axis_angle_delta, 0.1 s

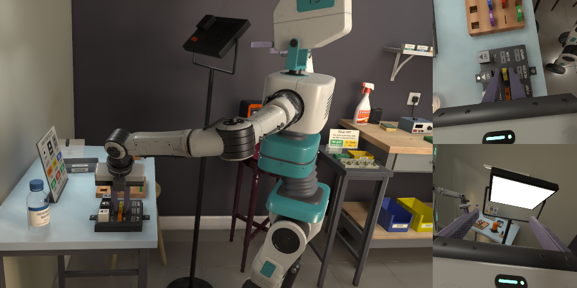R 293 -346 505, 58 81 -7, 81 -58 8, 128. L 430 501 44, 22 -34 -91, -84 -54 0, 20. Base. Camera -163 1311 597, 34 -89 -32, -92 -39 10

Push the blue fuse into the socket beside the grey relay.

right position: 0.0 0.0 0.0
left position: 0.0 0.0 0.6; rotation: -0.58 0.39 0.72 0.1
base: 0.0 0.0 0.0
